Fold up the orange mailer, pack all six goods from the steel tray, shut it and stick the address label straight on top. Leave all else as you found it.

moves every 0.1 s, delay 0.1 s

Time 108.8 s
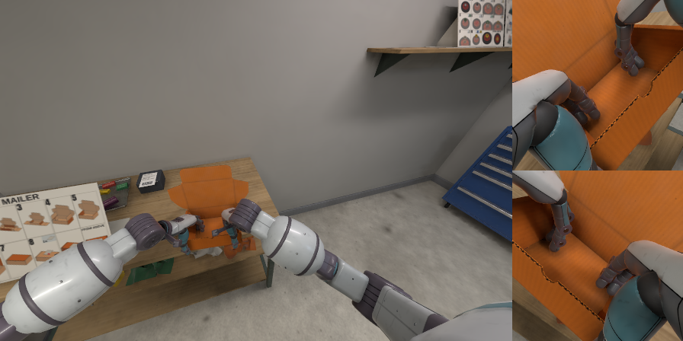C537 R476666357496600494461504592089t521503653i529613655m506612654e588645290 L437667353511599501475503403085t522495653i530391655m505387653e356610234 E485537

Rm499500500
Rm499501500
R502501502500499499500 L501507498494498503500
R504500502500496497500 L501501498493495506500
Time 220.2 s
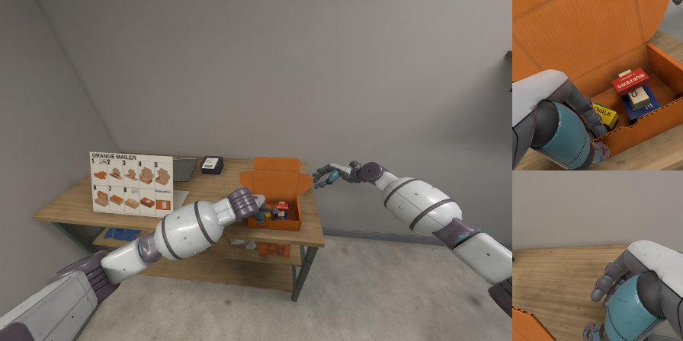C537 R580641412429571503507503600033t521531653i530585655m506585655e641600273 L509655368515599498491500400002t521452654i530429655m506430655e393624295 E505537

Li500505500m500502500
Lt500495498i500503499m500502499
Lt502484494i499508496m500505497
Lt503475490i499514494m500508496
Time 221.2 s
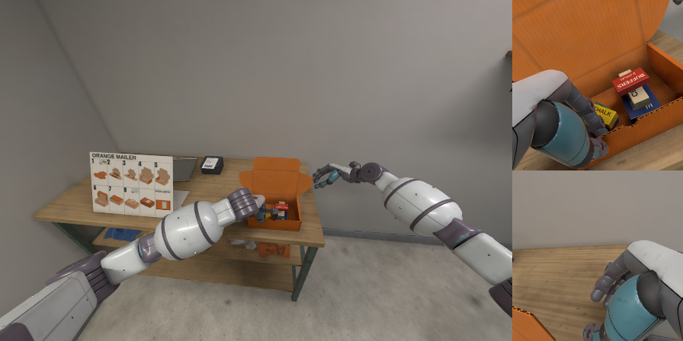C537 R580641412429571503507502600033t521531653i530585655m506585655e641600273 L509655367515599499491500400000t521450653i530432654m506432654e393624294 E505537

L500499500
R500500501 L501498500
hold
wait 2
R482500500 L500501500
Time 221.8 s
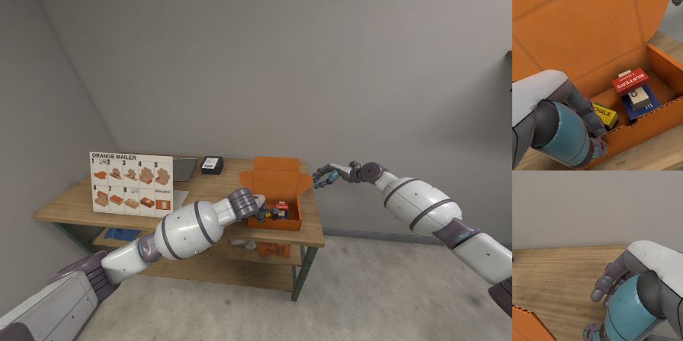C537 R580641412429571503507502600033t521531653i530585655m506585655e641600273 L509655367515599498491500400000t521450653i530432654m506432655e393624294 E505537

R466500499501501500500e496501505
R466500491501501501500e501501498
R479499482501500503500e507502488 L499500500
R486501476500500505500
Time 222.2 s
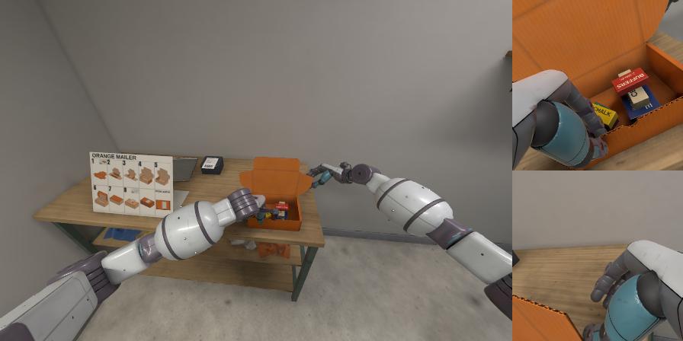C537 R569641410429570504508502600032t521532653i530585655m506585655e642601271 L509655367516599498491500400000t521450653i530432654m506432654e394624294 E505537

R486501475500500507500
R483501479501500509500t502499500
R480502485501500510500t502500500i500498500m500498500
R476502492500500509500t502503501i500495500m500494500
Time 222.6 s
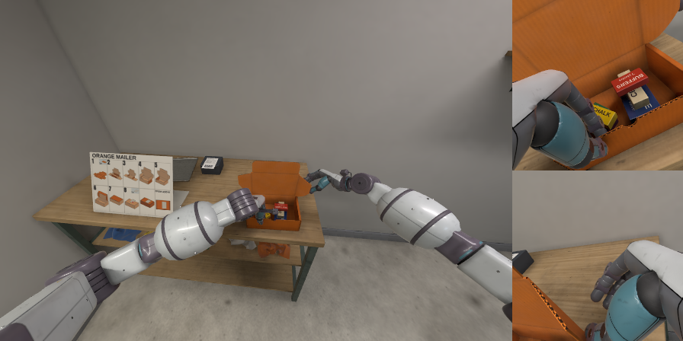C537 R562641401422562506508501600030t519534652i530585655m506585655e644605265 L509655367515599498491500400000t521450653i530432654m506432654e393624294 E505537

R474501497500500506500t502502501
R476499500500500503500t502502501i500495500m500494500
R479497502t502503501i500495500m500494500 L501500500
R481497503i500499500m500494500
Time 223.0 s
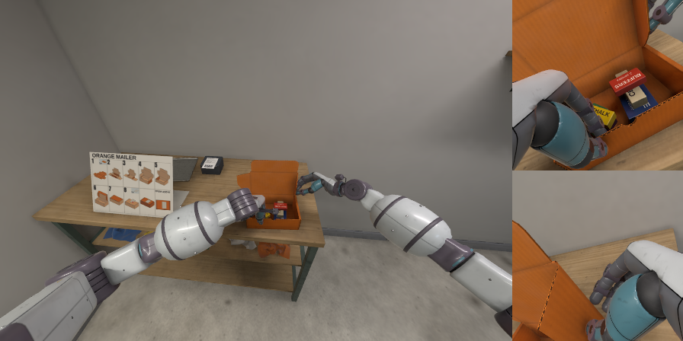C537 R552641400418556505508501600020t520538653i530580655m506578655e641608266 L509655367515599498491500400000t521450653i530432654m506433654e393624294 E505537

R483497502t502505500m500499499
R486500502t502507499e496500507
R488501502t502507499e496500506
R491501502t502506500m500496499e496501505
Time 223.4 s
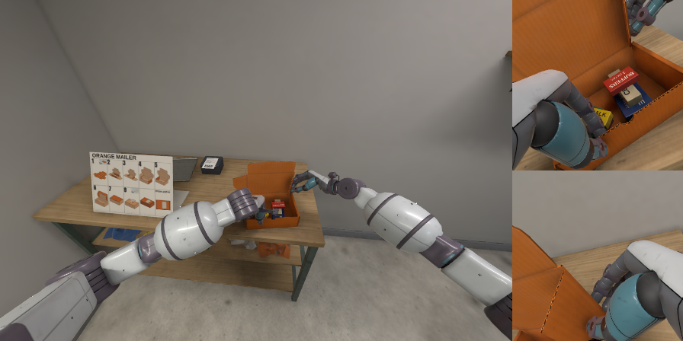C537 R547640402418557506508501600019t519542654i530581655m505582656e639608269 L509655367515599498491500400000t522451653i530432654m506435654e393624294 E505537

R492500502m500496499
R494501502t502506499i500498499
R495501501t502507499
R496501501t502507498i500494499m501494498
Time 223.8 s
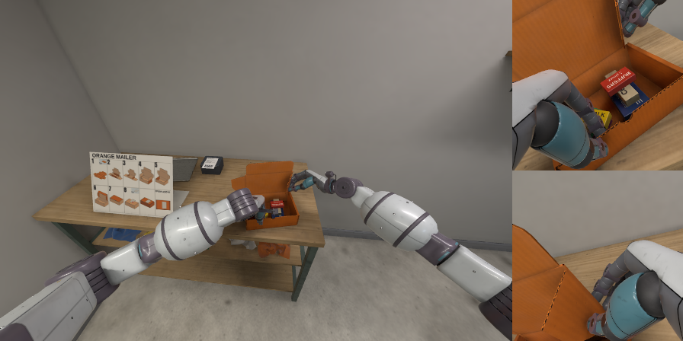C537 R546640403418557506508501600017t520545654i530582655m505583656e638608270 L509655367515599498491500400000t522451653i530432654m506435653e393624294 E505537

Rt503515495i500487497m501491497
Rt504524490i499481494m501488495
Rt504523490i499482494m501488495 Lt502473489i499518493m501504498
R497501498t503509496i499489497m500492497
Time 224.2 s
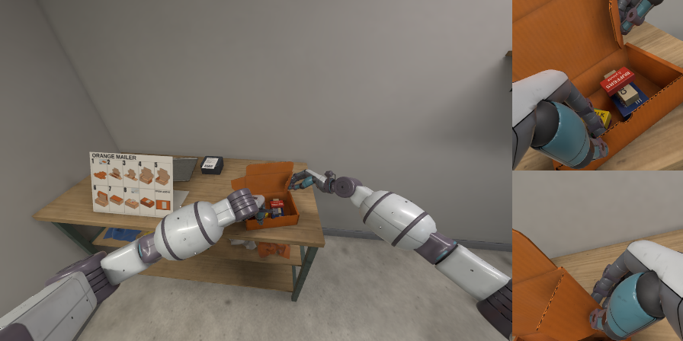C537 R545640403418556506508501600000t520557650i530576654m506580655e638608270 L509655367515599498491500400000t522451653i530432654m506435653e393624294 E505537

R497501497t503490502i500499499m500498499
Rt502479504i500505501m500502500
R498502496t503476504i500506501
R504501496t502479503i500504501
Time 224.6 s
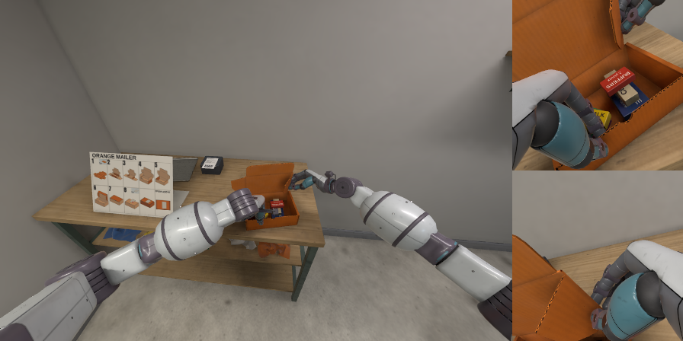C537 R545640403418556506508501600016t520545652i530581655m505583655e638608270 L509655367515599498491500400000t522451654i529432655m507435653e393624294 E505537

R511500496t502486501i500501500 Lt502472488i500518492m500503498
R524500495
R536500494m501498499
R542500494t501501500i500498499
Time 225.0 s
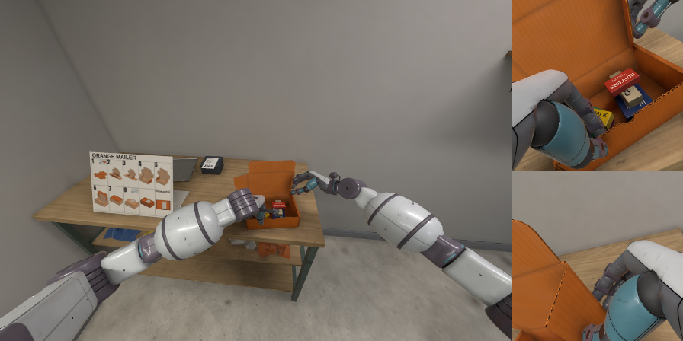C537 R553640400418556506508501600035t522527654i530584655m506582655e642607265 L509655367516599498491500400000t522450653i530432655m506433654e394624294 E505537

R539500494t500507499i500495499m500498500
R524500497t500515497i500491498m500496499e507496492
R508501499t499503500i500500501m500501500e503497498
Rt499500500i500501500m500501500e500499501
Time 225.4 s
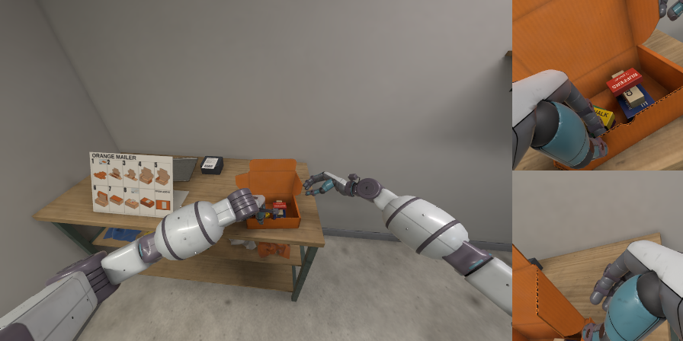C537 R566640398417556506508501600020t522537652i530577654m506579654e645606261 L509655367515599499491500400000t522450653i530432655m506433654e393624294 E505537

Rt499497502i500505501m500502501
R499500502500499499500t500497500i500504500m500503500
R498502512502497495500t500497500i500505500m500504500 L500502500
R497503522503495491500i500503500 L500504500
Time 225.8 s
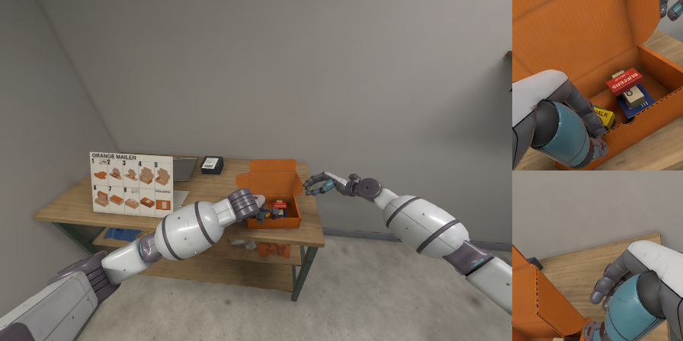C537 R566640399418557505506501600029t521533653i530582655m506582654e644606263 L509655368515599499491500400000t522450653i530432655m506433654e393624294 E505537

R497503519502496492500
R499501509 L500504500
hold
L500504500
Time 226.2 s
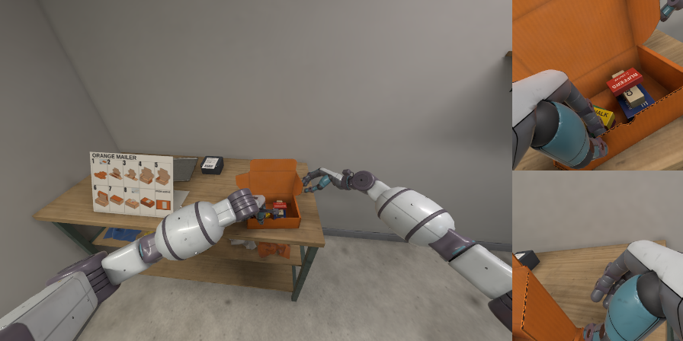C537 R565642405423564502502498600032t521532653i530584655m506585654e641606269 L509655368516599499491500400000t522450653i530432654m506433654e394624294 E505537

hold
R498500501
R491500500
R483500498
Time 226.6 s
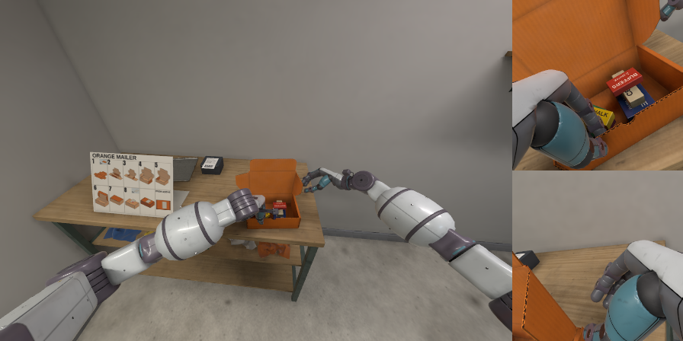C537 R565641405423564503502498600032t521532653i530584655m506585654e641606269 L509655368516599499491500400000t522450653i530432654m506433654e394624294 E505537

R480501495500500504500
R479502493500500508500t500502500i500498500m500499500e496510496
R478502494500500508500t500505500i500495500m500495500e495510498
R477501497500500505500i500495500
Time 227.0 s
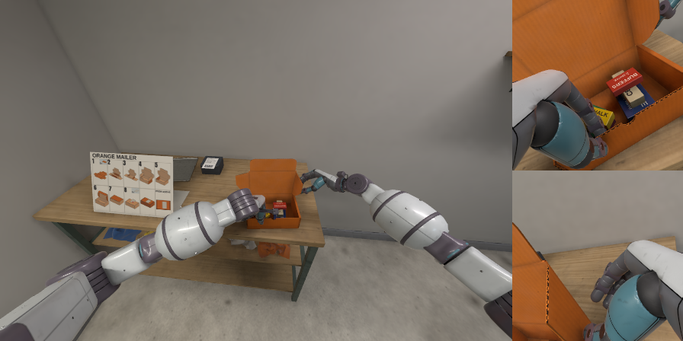C537 R554641402418558503502498600029t521533653i530582655m506583654e639609268 L509655368516599499491500400000t522450653i530432654m506433654e393624294 E505537

R477499500t501504500i500495500m500495500
R478497501t501503500i500499500m500495500
R481496501t501503500m499500500
R484497501i500496499m500499499
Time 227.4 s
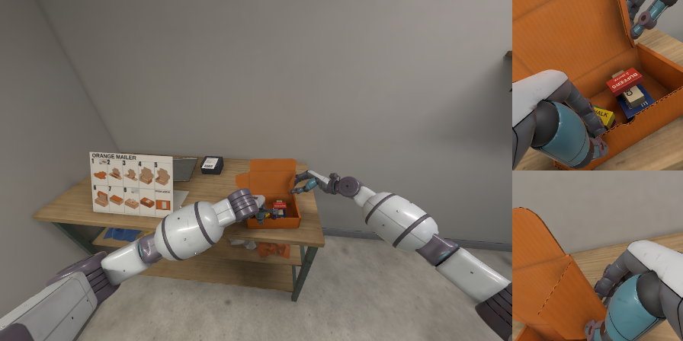C537 R546641402417556503502498600022t520537653i530579655m506579655e637610270 L509655367516599499491500400000t522450653i530432654m506433654e393624294 E505537

R488498502t502512497i500490497m500496498
R491499503t503521493i500484495m501492497
R494500504t504522492i500485495m500491497
R496500504t503517494i499487496m500492498
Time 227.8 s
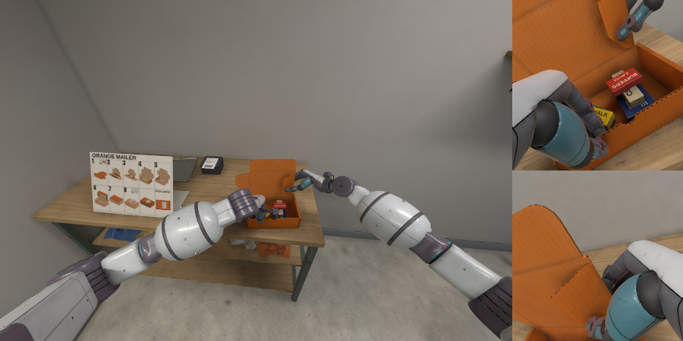C537 R542640403417556503502498600004t521548650i530571652m506574652e635610272 L509655367516599499491500400000t522450653i530432654m506433654e393624294 E505537

R498499503 Lt501474489
R498500503t502514495i500488496m500494498
Rt502516495i500487496m501493498
R499500501
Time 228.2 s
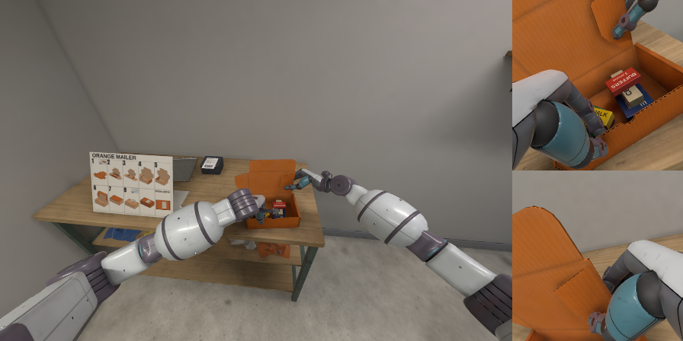C537 R541640404417556503502498600003t521548650i530570653m506573653e634611273 L509655368516599499491500400000t522450653i530432655m506433654e393624294 E505537

R499500501t502517494m501492497
Rt502514495i500490496m500494497
R499500499t501505498i500497499m500498499
R500500498t500500499i500501500m500501500
R500501498t500499500
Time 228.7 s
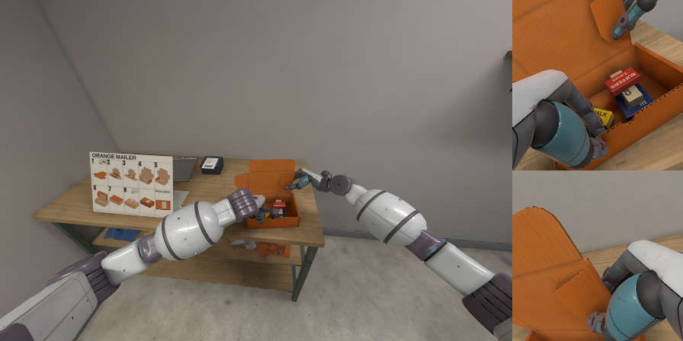C537 R541640404417556503502498600004t521547651i530570653m506573654e634611273 L509655368516599499491500400000t522450653i530432655m506433653e393624294 E505537

R501501498t500499500i500501500m500501500
R507501498500500500500
R514501498t501498500i500502499m500502499
R527500498t501493501i500506500m500506500e510495491
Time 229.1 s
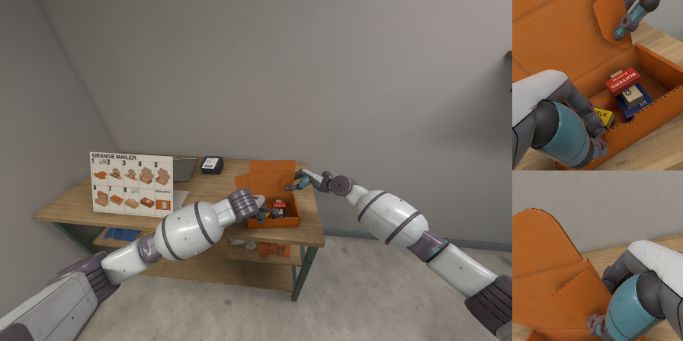C537 R543640403417556503502498600009t521545651i530574654m506575654e636611271 L509655367516599499491500400000t522450653i530432654m506433654e394624294 E505537

R538500499t501490501i500508500m500507500e513494488
R542500499t501490502i500507501e512496487 Le498498500
R539502498t500495501i500503500m500501500e509498488
R524500500t500499501i500500501
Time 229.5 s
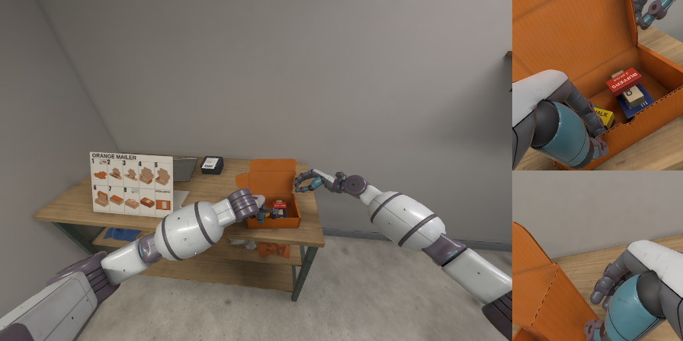C537 R558640402417556503502498600028t522534653i530582654m506582654e640609266 L509655368516599499491500400000t521450653i530432654m506433654e393624295 E505537

hold
Rm500500501
Li499519492m500504499
hold
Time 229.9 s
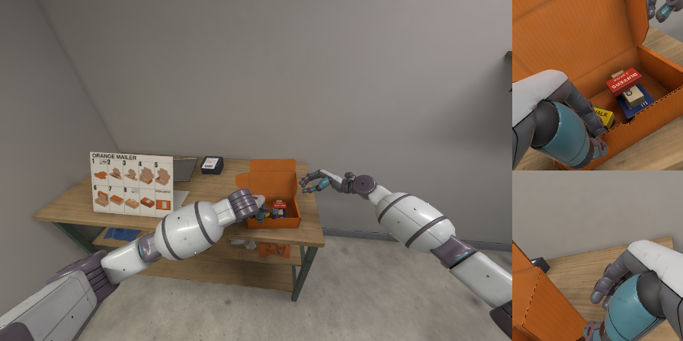C537 R562640402417556503502498600027t522534653i530582655m506582654e641609266 L509655368516599499491500400000t521450653i530432654m506433654e393624295 E505537

hold
hold
R500501501
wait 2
R501500487501498493500t500503500i500497500m500498500 Lt501480492i500515494m500503499
R502498473502496485500t500503499i500497499m500499499 Lt500493498i500505499m500501500
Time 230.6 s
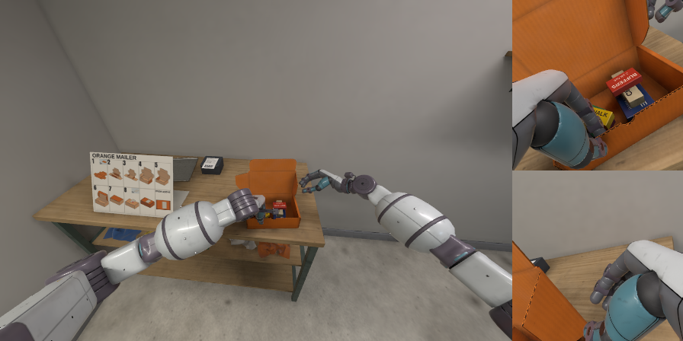C537 R562640400420559502501497600026t522535654i530581655m506582655e642607264 L509655367516599499491500400000t521450653i529432654m506433654e393624294 E505537

R502496467503495482500t500509498i500493498m500497499 Lt500501500i500499500m500499500
R501497467503495482500t500501500i500499500m500499500 L500502499
R500498468502495482500t500505499i500497500m500498500 L499487500500496500500i500499500m500499500
R498497469502495482500t501509498i500494499m500497499 L497471500500493499500t500501500m500499500
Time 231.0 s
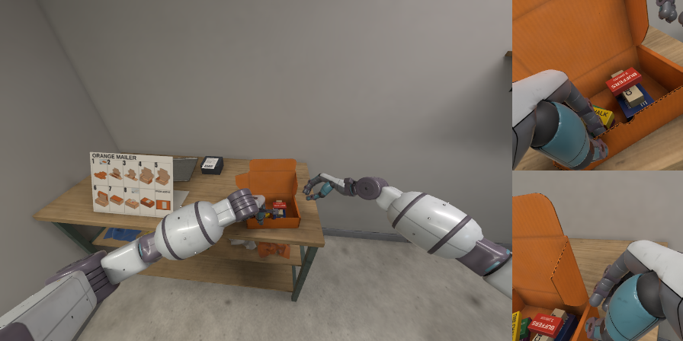C537 R564640386438579501493494600018t522540653i530577654m506579654e652597258 L509653367516599499493500400001t521452653i529430655m506431654e394624295 E505537

R490497468501496482500t500497500i500502500m500499500 L487466502501495495500t500502500i500498500m500497500
R481499468500498482500 L475473504501499491500t500507500i500494500m500493500e470487490
R468500470499500481500t499493502 L462482509501502488500t500510500i500491500m500491500e455484478
R457501475498502481500 L456488515501503486500t500501500i501500500m500499500e451483470
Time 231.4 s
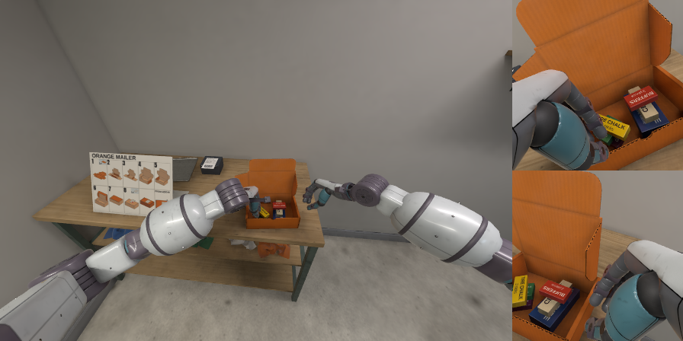C537 R555639371465594500490496599020t521537653i530579654m506578654e654594257 L498641370529596501495502400016t521459653i529423655m506424654e383619291 E505537

R451506482498504483500 L455494523501502485500t500501500i500499500m500499500e456483469
R452513489498506485500 L458498530501501485500t500503500i500497500m500497500e465485474
R462521496498506490500 L461501536500498486500t500508500i500492500m500492500e475488481
R473526501499504494500t500503500i500499500m500499500 L463503541500496486500t500509500i500491500m500492500e484492488
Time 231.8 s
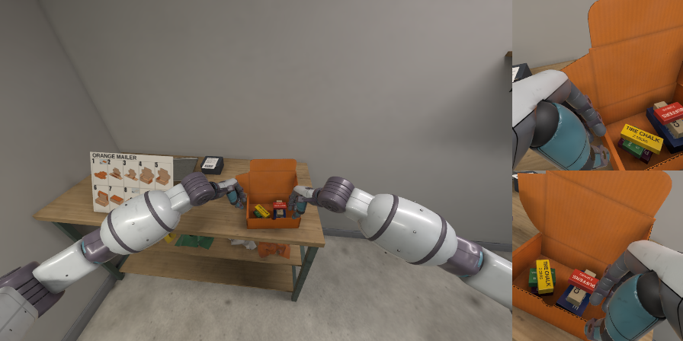C537 R539645367482598500497499600020t521537653i530579654m506578654e642602270 L483639382547588501496504400021t521462653i530420655m506421654e368613281 E505537

R485529502499502497500t500506500i500496500m500496500 L466504543500496487500i500495500
R494529500t500506500 L468505543500496488500
R499516500t500506500i500496500m500496500e498504498 L475503546500496488500
Rt500505500i500496500m500496500 L483503547500497488500
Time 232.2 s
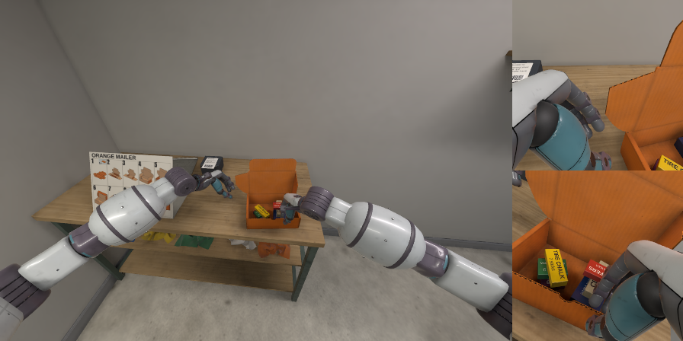C537 R535655367484599500499500600010t522544653i530575654m506574654e637608272 L471640401562578503501503400032t521468653i530415655m506416654e367611281 E505537

Rt500505500i500496500m500496500 L493502544501498490500
R500502500t500505500i500495500m500496500 L500502539501498492500
Rt500505500i500495500m500496500 L503502524
Rt500502500i500495500m500498500
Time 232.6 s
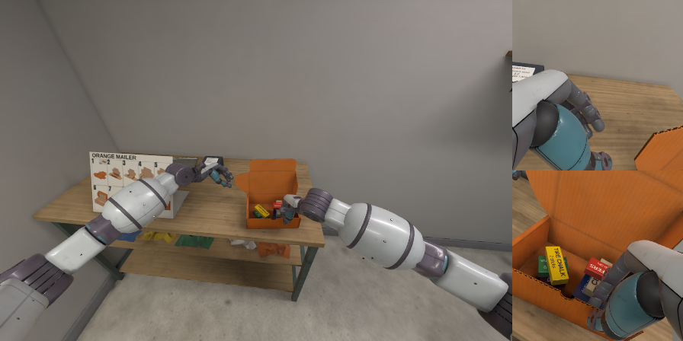C537 R535655367484599500499500600001t522549654i530570655m506570655e637608271 L470640416571570504503503400032t521468653i530415655m506416654e374613287 E505537

Rt500506498i500497499
Rt501516494i500492496m500496498
Rt503525489i500486493m500493496
Rt503526489i499483493m500491496
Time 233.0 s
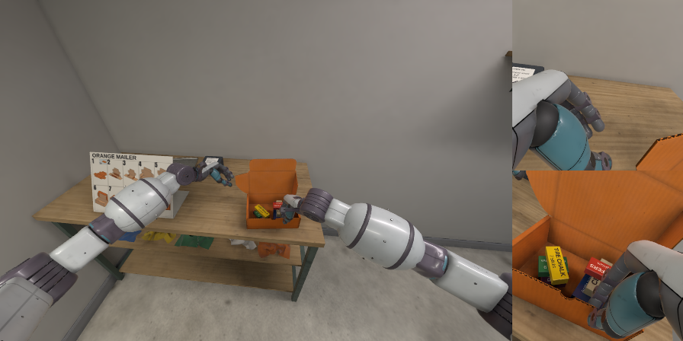C537 R535655367484599500499500600000t522551653i530569654m506569654e637608272 L470640417571571505504503400032t521468653i530415655m506416654e374613288 E505537

Rm500491495
hold
Rm501491496
hold
R500499499
L500501500
hold
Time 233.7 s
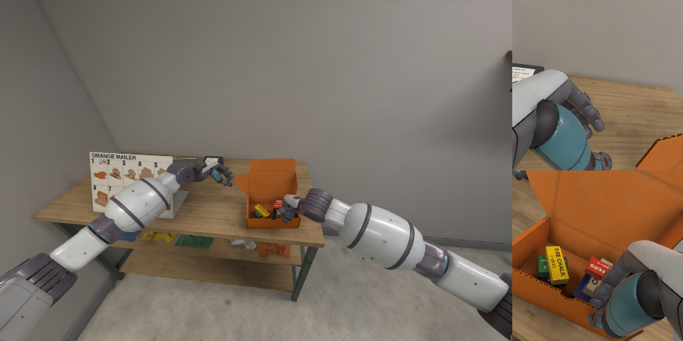C537 R535655367484599500499500600000t521551653i529569654m506569654e637608271 L470640416571571505504503400032t521468653i530415655m506416654e374613288 E505537

hold
hold
R500502500 L518500499
R500504500 L533500498499501499500
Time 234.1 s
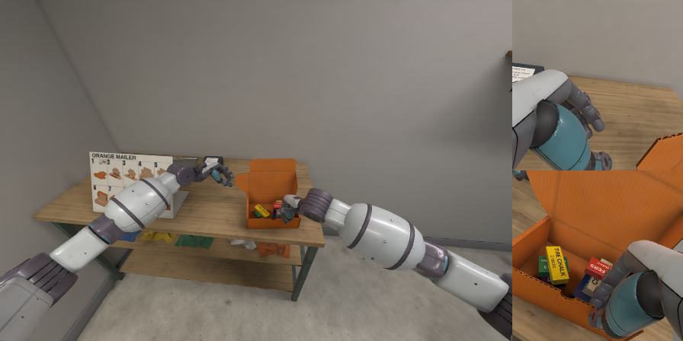C537 R535655367484599500499500600000t521551653i529568654m506569654e638608272 L473640417571571505504503400032t521468653i530415655m506416654e376614288 E505537

R501505500 L532502489499501498500
L519502481500501497500e498506492
R500504499 L512502475500500496500t501501500e492506485
L512501475500500494500
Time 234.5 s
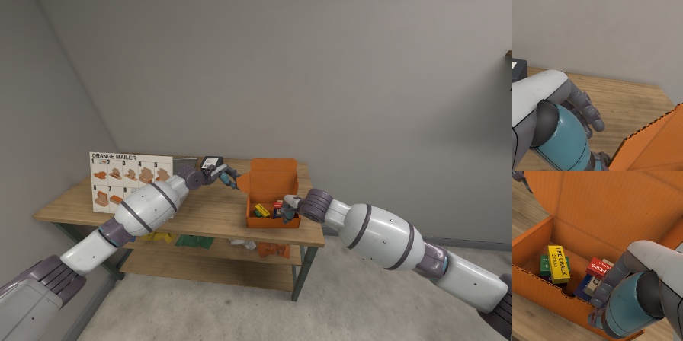C537 R535656368484599500499500600000t522551653i529568654m506568654e637608271 L482641409573568504503502400031t520467653i530415655m506416654e376617286 E505537

L516502479500500491500
L520502485500500489500t501499500i500503499m500501500
L523502491500500491500t501497500i500506499m500505500
L524501497500500495500i500505500
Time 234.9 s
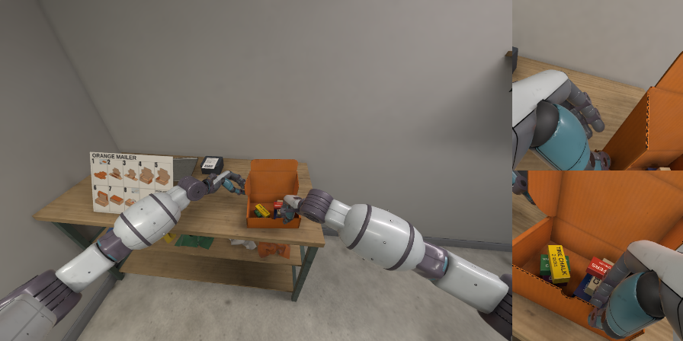C537 R535656367484599500499499600000t522551653i529568654m506568654e638608271 L490641402582558504503502400026t520464653i530418654m506417654e378623281 E505537

L524498500t502498500i500503500m500505500
L523496501500500499500t502498501i500499500m500505500
L521497501m500505500
L518498501t502498501m500505500
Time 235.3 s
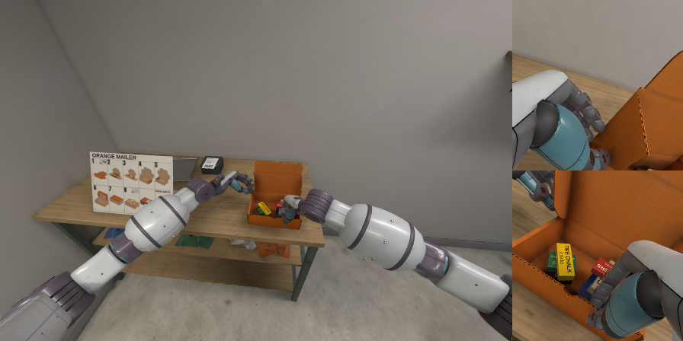C537 R536656367484599500499500600000t522551653i529569654m506566653e638608271 L499640402583556504504502400021t520461653i530414655m506424654e384627283 E505537

Rt502526489i500482493m500496498 L514499502t501496500i500503499m500505500
R497504500 L512500502t501496500i500503499m500505500
L509501502t501496500m500505500
L508501502t501496500i501503499m500505500
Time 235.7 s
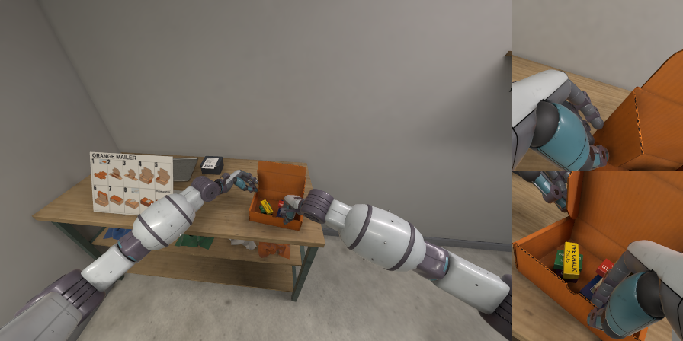C537 R536656367484599500499500600000t522551653i528570655m506565653e638608271 L502639404583556505504502400016t520457653i529410655m506430655e387628284 E505537

L506501502t501496500i501503499m500505500
L505501502t501496500i501502499
Lt501496500i500502500
Lt501496500i500501500
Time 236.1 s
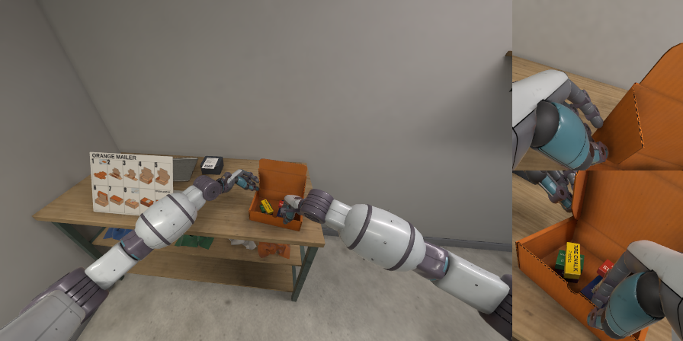C537 R536656367484599500500499600000t522551653i528570655m506565653e638608271 L503639404583556504504502400011t521453653i530408655m506435655e388628285 E505537

Rt501526489i501481492m500497499 L503500500t501496500i500501500
Lt501501500i500503500
L502500499t500505500i501506500m500496500
Lt500511500i501510499m500489500
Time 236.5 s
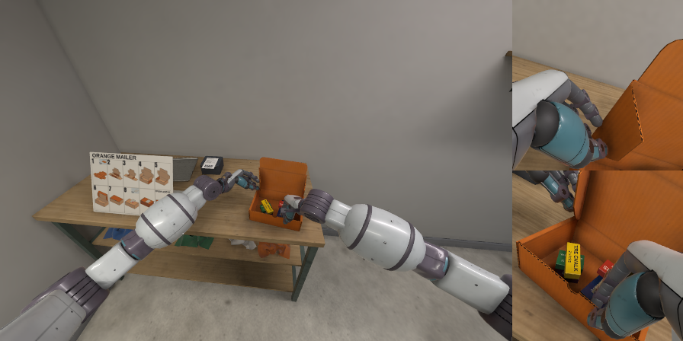C537 R536656367484599500500500600000t522550653i528570655m506565653e638608271 L503639404583556504504502400011t521451653i529406655m506435654e388628285 E505537

L502501498t500514500i501512499m500484500
L501501497t501512500i500512499
L496501496t502509500i500512499
Rt500526489m500498499 L489501496t502506500i500512498
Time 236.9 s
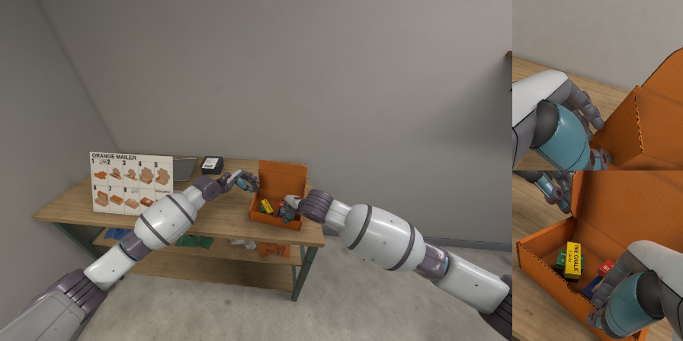C537 R536656367484599500499500600000t522550653i528569654m506565653e637608271 L502639404583556505504502400029t521465653i530412656m506419654e387628285 E505537

L477502496i500512498
L465501497i500511498e471483491
L458500498t501497500i500504499m500501500
L460500499t500492499i500499500m500502499
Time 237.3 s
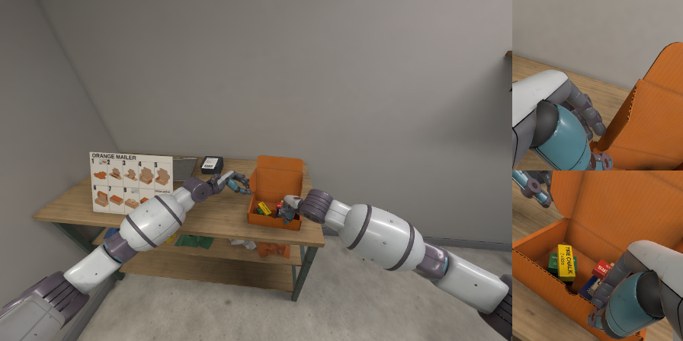C537 R535656367484599500499500600000t522550653i528569654m506566653e637608271 L489639402583556504504502400026t522468653i530424654m506419654e376622280 E505537

L476501499t499500500i500495501m500499500
L492501500t499501500m500499500
Lt500502501
hold
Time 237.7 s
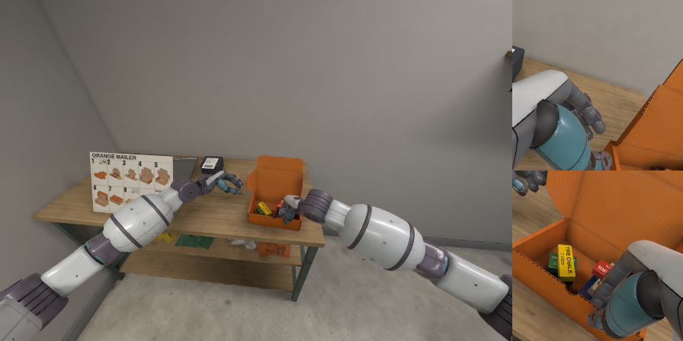C537 R535656367484599500499500600000t522550653i528569654m506566653e637608271 L482639402583556504504502400027t521466653i530419655m506419654e372619279 E505537

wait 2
L499501501
Rt499526489i501481492
hold
L500501501
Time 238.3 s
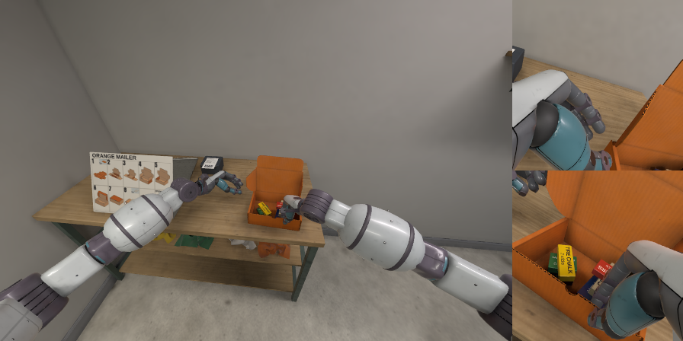C537 R535656367484599500499500600000t521550653i528569654m506566653e637608271 L482639402583556504503502400027t522466653i530419655m506419654e372619279 E505537

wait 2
R499506500 L507502516499507503500t500503500i500497500m500497500
R499508500 L514503530499514506500
L515501535499515507500t500502500
L513504529498513507500i500499500
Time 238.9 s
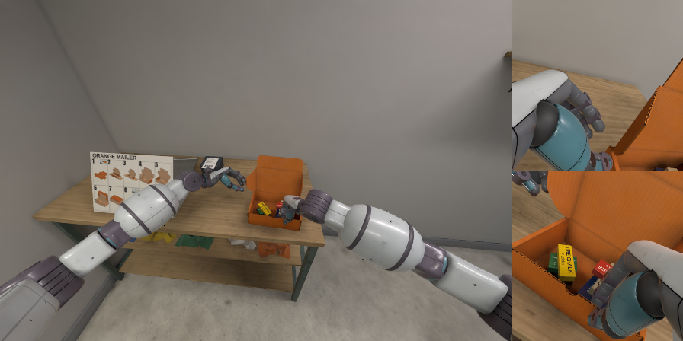C537 R535656367484599500499499600000t521550653i528569654m506566653e637608271 L488641412577562489485500401032t521468653i530416655m506416654e380615292 E505537

R499508500 L507501517499508504500
Rt503526489i501483493m501495497 L502499506
hold
R499508500 L501500501
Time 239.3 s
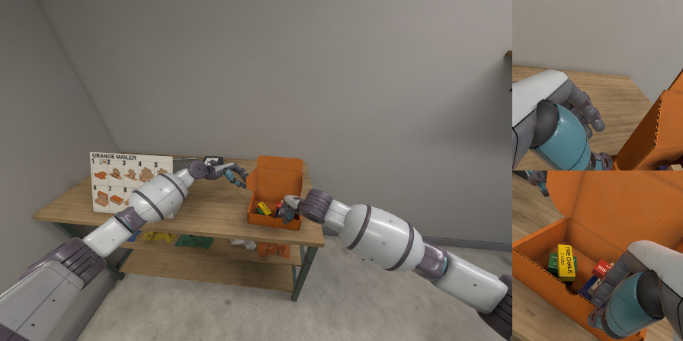C537 R535656368484599500499499600000t522551653i529569654m506566653e637608272 L489641415575564484480499402032t521468653i530416655m506416654e385614298 E505537

L508501500
L516501497
L520501493499500496500
L521502490499500492500t500497500i500502500m500501500
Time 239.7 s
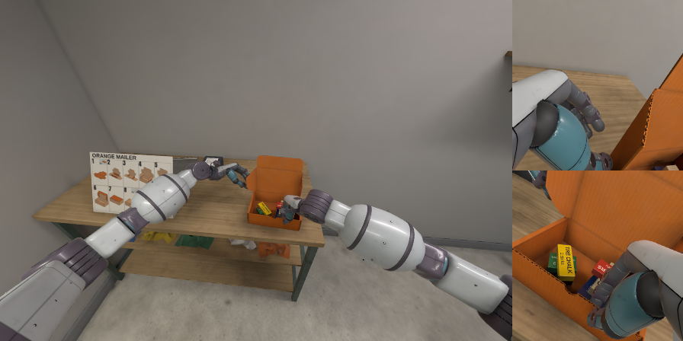C537 R535656368484599500499499600000t522551653i529569654m506566653e637608271 L495640413577562484481499402032t521468653i530416655m506416654e386615298 E505537

L521503491499500492500t500494500i500505500m500504500
L522501494499500495500i500505500m500504500
L522500496t501495500i500505500m500505500
L521498498t501495500i500505500m500504500
